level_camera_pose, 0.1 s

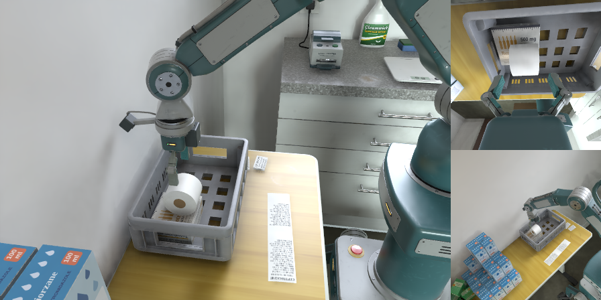R -96 431 528, -1 100 -1, 16 1 99, 70. Camera 580, -1 59 81, 100 2 0
R476608382499600499516501599070

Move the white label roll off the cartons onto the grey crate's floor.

R476611382499600499516501599070
